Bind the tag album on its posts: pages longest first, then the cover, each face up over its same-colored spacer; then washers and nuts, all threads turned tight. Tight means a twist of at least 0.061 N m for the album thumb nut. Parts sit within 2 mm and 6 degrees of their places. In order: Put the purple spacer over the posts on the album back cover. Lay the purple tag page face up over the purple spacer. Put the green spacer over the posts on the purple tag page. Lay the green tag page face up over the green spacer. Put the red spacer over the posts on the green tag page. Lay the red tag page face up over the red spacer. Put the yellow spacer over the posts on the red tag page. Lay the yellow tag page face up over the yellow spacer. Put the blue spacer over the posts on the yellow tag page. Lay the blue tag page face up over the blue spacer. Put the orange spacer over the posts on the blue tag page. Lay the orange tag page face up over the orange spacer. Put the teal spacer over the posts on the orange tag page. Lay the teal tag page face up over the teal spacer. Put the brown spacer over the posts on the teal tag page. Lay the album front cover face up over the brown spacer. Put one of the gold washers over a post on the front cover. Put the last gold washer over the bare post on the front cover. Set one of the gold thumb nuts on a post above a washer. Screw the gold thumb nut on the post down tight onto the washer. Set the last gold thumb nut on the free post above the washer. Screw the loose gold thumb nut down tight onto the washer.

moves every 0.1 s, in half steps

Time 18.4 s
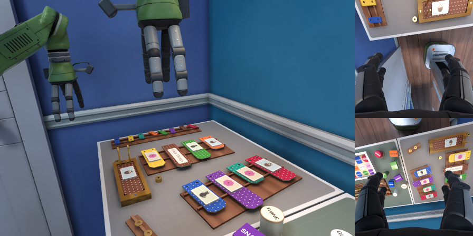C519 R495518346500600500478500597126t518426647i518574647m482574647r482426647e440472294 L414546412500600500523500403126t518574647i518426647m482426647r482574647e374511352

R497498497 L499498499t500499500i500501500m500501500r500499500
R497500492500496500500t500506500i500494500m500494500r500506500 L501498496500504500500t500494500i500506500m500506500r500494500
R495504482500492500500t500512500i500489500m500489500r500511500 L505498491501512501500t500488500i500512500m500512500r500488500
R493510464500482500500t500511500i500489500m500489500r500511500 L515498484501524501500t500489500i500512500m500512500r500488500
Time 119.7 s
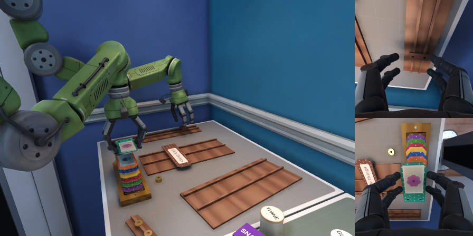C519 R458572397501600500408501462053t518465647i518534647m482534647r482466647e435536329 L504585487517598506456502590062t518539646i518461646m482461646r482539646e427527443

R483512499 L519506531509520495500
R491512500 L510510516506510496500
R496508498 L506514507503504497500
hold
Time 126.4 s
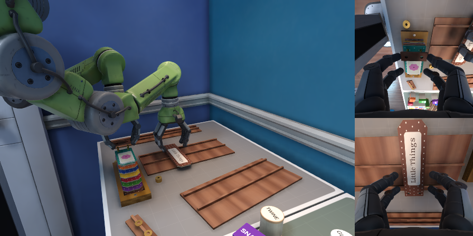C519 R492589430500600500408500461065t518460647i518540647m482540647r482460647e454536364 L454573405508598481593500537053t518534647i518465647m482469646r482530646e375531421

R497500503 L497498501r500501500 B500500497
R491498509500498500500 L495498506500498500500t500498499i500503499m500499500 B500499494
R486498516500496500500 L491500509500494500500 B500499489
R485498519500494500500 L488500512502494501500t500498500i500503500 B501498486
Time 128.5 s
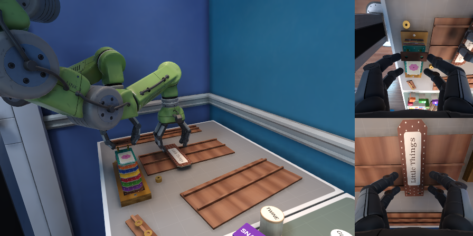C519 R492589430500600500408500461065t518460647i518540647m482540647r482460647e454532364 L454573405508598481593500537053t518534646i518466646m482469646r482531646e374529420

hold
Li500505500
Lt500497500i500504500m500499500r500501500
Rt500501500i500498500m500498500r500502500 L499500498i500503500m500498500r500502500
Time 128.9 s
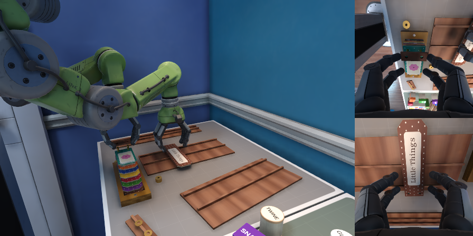C519 R492589430500600500408500461065t518460647i518540647m482540647r482460647e454532364 L454573405508598480593500537052t518534647i518466647m482470646r482529646e374529420

R499506498t500504499i500494499m500494499r500506499 L499506498t500498499
R499514498t500501500i500498500m500499500r500502500 L499514498m500498500r500502500
R499520496e500500500 L499520498i500503499e500516500
R499520498e499504498 L499520498t500498500e500518500
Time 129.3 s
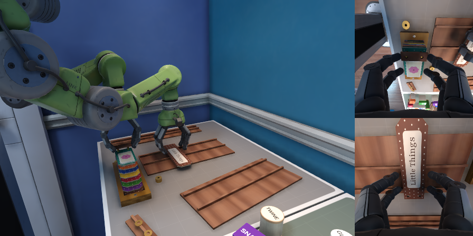C519 R492592430500600499408500461061t518461647i518538647m482538647r482462647e454533364 L454576405508598480593500537053t518534646i518466647m482468646r482531646e374531420

R499518498i500501500m500501500r500499500e499502498 L499516498e500516500
R499514498e498498499 L499512498t500497500i500505500m500501500r500499500e500512500
R501506498 Lm500502500r500498500e500508500
hold
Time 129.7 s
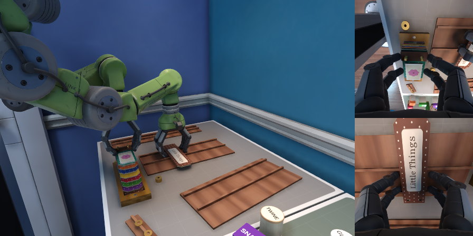C519 R493595430500600500408500461062t518461647i518538647m482539647r482462647e454533363 L454578405508598480593500537052t518534647i518466647m482470646r482530646e374534420

Li500504499m500501500r500499500
Li500503499m500499500r500501500
Lt500498500
Lm500498500r500502500
L496500499i500503500
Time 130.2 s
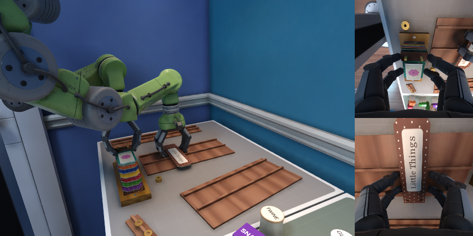C519 R493595430500600500408500461062t518461647i518538647m482539647r482462647e454533363 L454578405508598480593500537053t518535647i518466646m482469646r482531646e374533420

Li500502500
hold
L499500498
hold
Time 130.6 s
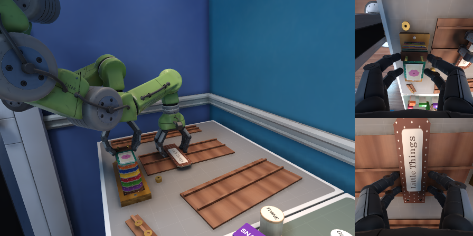C519 R492595430500600500408500461062t518461647i518538647m482539647r482462647e454533363 L454578405508598480593500537053t518534647i518465647m482468646r482532646e374533420

hold
Rt500505500i500495500m500495500r500505500 L499500498
L501502498
Rt500501500i500499500m500499500r500501500
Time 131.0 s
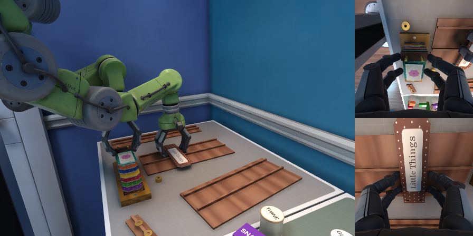C519 R492595430500600500408500461055t518464647i518535647m482536647r482465647e454533363 L454579405508598480593500537053t518534647i518465647m482468646r482532646e374534420

Rt500504499i500494499m500494499r500506499
L499500498
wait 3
Lt500499500i500501500
Lt500501500i500501500
Li500499500m500499500r500501500
Lt500502500i500498500m500498500r500502500
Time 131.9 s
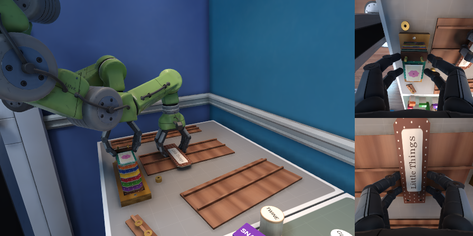C519 R493595430500600500408500461053t518466646i518534646m482534646r482466646e454533363 L454579405508598480593500537054t518535647i518465647m482468646r482532646e374534420

Lt500502500i500497500m500497500r500503500
Lt500503500i500496500m500496500r500504500
Lt500504500i500496500m500494500r500506500
hold
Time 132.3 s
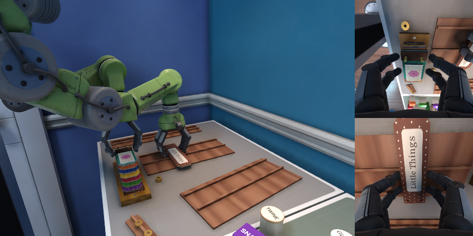C519 R492595430500600500408500461053t518466646i518534646m482534646r482466646e454533363 L454579405508598480593500537063t518540647i518460647m482462646r482538646e374534420

Li500499500
hold
L499494498
L499488498r500501501
Re500498500 L498478499e506504500
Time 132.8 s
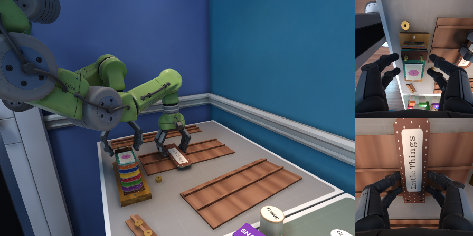C519 R493595430500600500408500461053t518466646i518534646m482534646r482466646e454533363 L454578405508598480593500537064t518540647i518460647m482461646r482539646e374533420

L498468499e509504498
L499466498
L499474498
L499486498
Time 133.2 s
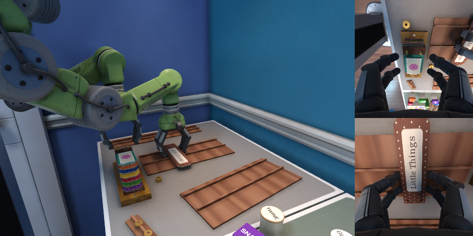C519 R493595430500600500408500461053t518466646i518534646m482534646r482466646e454532363 L454572405508598480593500537064t518540647i518460647m482461646r482540647e375533420

L499494498
hold
hold
R499490498 L499490498t500494500i500506500m500506501r500494500
R499480496 L500480500500498500500t500489500i500511500m500511501r500489500
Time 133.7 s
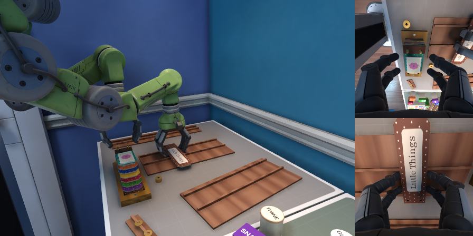C519 R492594430500600500408500461053t518466646i518534646m482534646r482466646e454532363 L454571405508598481593500537062t518539647i518461647m482462646r482539647e376533420

R501466482 L507474512499490502500t500488500i500512500m500512500r500488500
R505458460 L518476530501478502500t500487500i500512500m500512500r500487500
R512462429 L536484554503460505500t500496499i500505499m500505499r500495499
R516472403 L551490575504446507500t500495498i500507498m500507498r500493498
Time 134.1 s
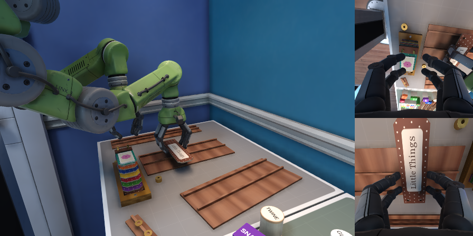C519 R494587423500600500408500461053t518466646i518534646m482534646r482466646e452533358 L458567412509598482586502551034t518525647i518474647m482475647r482525647e380531418

R518478389e481528430 L559496586505440510500t500497500i500504500m500503500r500497500e540498493
R517478384 L560496588505438510500t500495499i500504499m500505499r500495499e572496504
R506476387e486508461 L559496590505436510500i500503500e576492511
R489474395e486506469 L559494590506436508500t500499500i500501500m500501500r500499500e576486518
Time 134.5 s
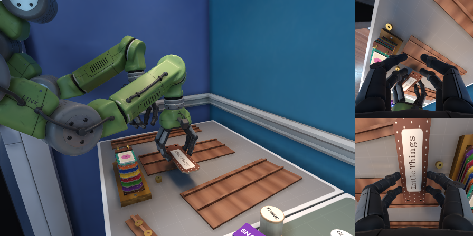C519 R497582400500600500408500462053t518466646i518534646m482534646r482466646e447537343 L470566430508599488556505583026t518520646i518479646m482480646r482520646e396530418

R450474427498502499500 L556498589506438508500t500502501i500499501m500498501r500502501
R412472464 L557498589506438508500t500502501r500502501
R390474497 L557496589506436508500e579488535
R389478518e478494481 L557496589506436508500e578484539
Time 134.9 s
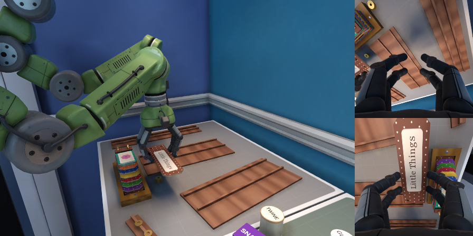C519 R482576391501600500407501462053t518466646i518534646m482534646r482466646e437538333 L482566449505600494514505599028t518522646i518478646m482478646r482522646e412528425

R392480527 L557496585507440506500
R399484527 L552498578507446506500
R413488521 L544496565505456506500
R431496515 L532498549505464504500
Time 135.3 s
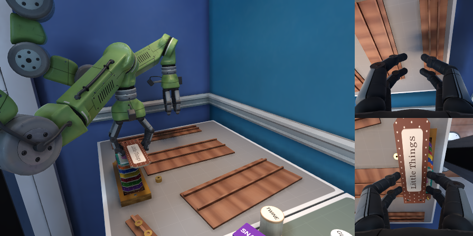C519 R463573396501600500407501462053t518466646i518534646m482534646r482466646e434538330 L493565465501600498475502597028t518522646i518478646m482478646r482522646e426525433

R456506508 L520498531504476501500
R480512503 L512498516502486501500
R494510500 L505498506502494501500
R498504499 L502498501
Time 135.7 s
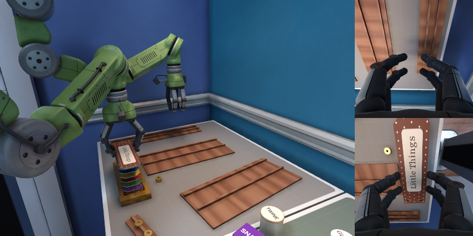C519 R457574397500600499407500462053t518466646i518534646m482534646r482466646e433539329 L496565470500600499463500593028t518522646i518478646m482478646r482522646e431524436

Re494462484
Re494462484
hold
hold
R498506499500502500500
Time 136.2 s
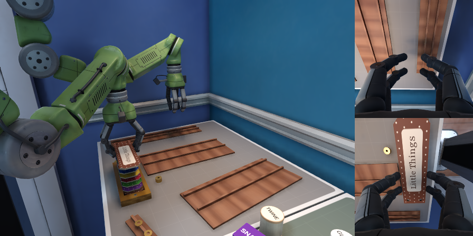C519 R457575397500600500407500462053t518466646i518534646m482534646r482466646e433539329 L496565470500600500463500593028t518522646i518478646m482478646r482522646e431524436

R498514499
R499520498
R501520498e497508495 L498498499
R499516498e498504493
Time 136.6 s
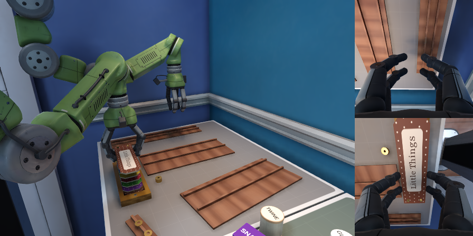C519 R457579397500600499407500463053t518466646i518534646m482534646r482466646e433541329 L496565470500600500463500593028t518522646i518478646m482478646r482522646e431524436

R498512499e499500496
Re499500498
hold
R499500498
hold
Rt500502500i500496500m500496500r500504500
Rt500501500i500499500m500499500r500501500
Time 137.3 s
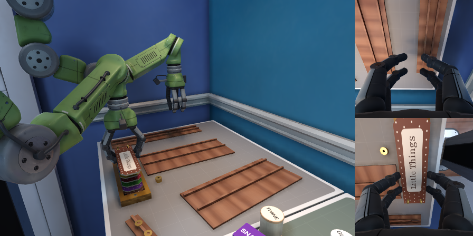C519 R457580397500600499407500463054t518465646i518535646m482535646r482465646e433541328 L496565470500600500463500593028t518522646i518478646m482478646r482522646e431524436

Rt500499500i500501500m500501500r500499500
Rt500499500i500501500m500501500r500499500
Rt500498500i500502500m500502500r500498500
Rt500497500i500503500m500503500r500497500
Rt500496500i500504500m500504500r500496500
Ri500504500r500496500
Rm500503500
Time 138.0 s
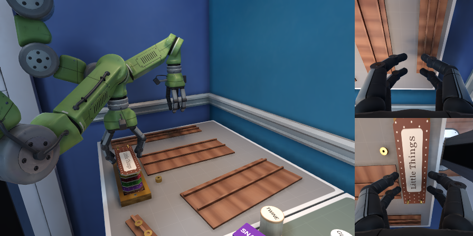C519 R457580397500600499407500463063t518461646i518539646m482539646r482461646e433541328 L496565470500600500463500593028t518522646i518478646m482478646r482522646e431524436

hold
hold
R498492499
R498484499
R499472498
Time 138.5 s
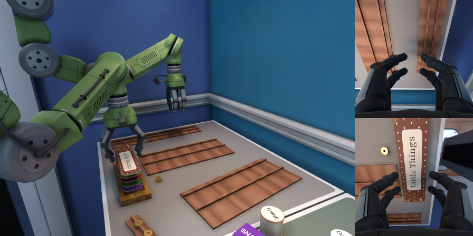C519 R457578397500600500407500463064t518460646i518540646m482540646r482460646e433540329 L496565470500600500463500593028t518522646i518478646m482478646r482522646e431524436

R499466498
R499470498
R498480499
hold
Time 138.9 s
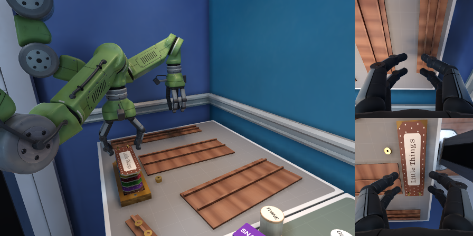C519 R457573397500600500407500463064t518460646i518540646m482540646r482460646e433537329 L496565470500600500463500593028t518522646i518478646m482478646r482522646e431524436

R500496500
Re498484493
hold
hold
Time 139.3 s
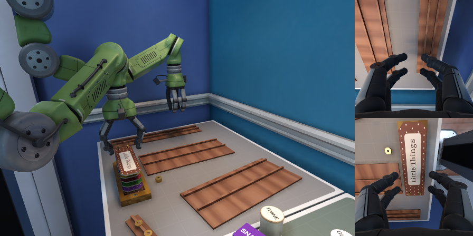C519 R457572397500600499407500463064t518460646i518540646m482540646r482460646e433536329 L496565470500600500463500593028t518522646i518478646m482478646r482522646e431524436

Rt500499500e498490493
Rt500494502i500505502m500505502r500495502
Rt500484503i500516503m500516503r500484503
Rt500474501i500527501m500526501r500474501
Rt500476499i500528498m500527498r500473498
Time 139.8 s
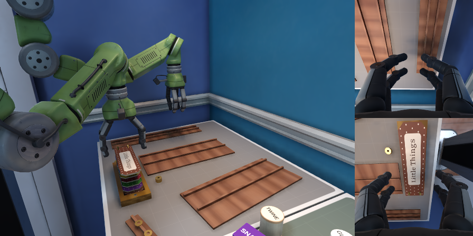C519 R457572397500600499407500463105t518439649i518560649m482560649r482440649e433536329 L496565470500600500463500593028t518522646i518478646m482478646r482522646e431524436

Rt500482497m500519497r500481497
Rt500491498
hold
Rm500501500
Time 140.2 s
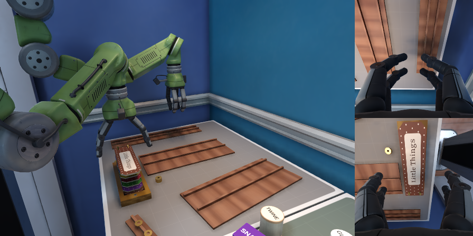C519 R457572397500600499407500463126t518426646i518573647m482574646r482426646e433536329 L496565470500600500463500593028t518522646i518478646m482478646r482522646e431524436

hold
R499500498t500506500i500497500m500496500r500503500
R500500494t500512500i500491500m500491500r500509500
R501500488500498500500t500512500i500488500m500488500r500512500
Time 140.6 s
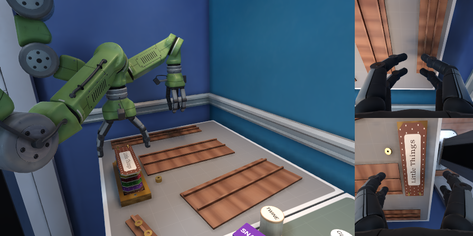C519 R457572397500600500407500463117t518435647i518567647m482567647r482433647e433536329 L496565470500600500463500593028t518522646i518478646m482478646r482522646e431524436

R506500481t500510500i500489500m500489500r500512500
R509500476499496498500t500506500i500489500m500489500r500511500
R512502464497494497500t500504500i500488500m500489500r500512500
R517504457497494497500t500504500i500488500m500488500r500512500
